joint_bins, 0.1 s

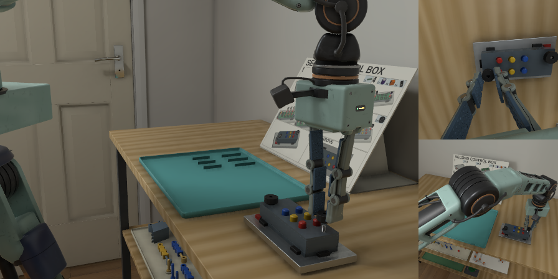R joints 6 66 10 50 -10 64 -46, 701 -21 89, 0 0 -100, -75 67 0, 23. Torso joints 398. Base. Camera 708 -655 338, -28 93 -24, 96 29 0

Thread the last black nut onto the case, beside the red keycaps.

128 129 128 128 128 128 128 0 128 128 128 128
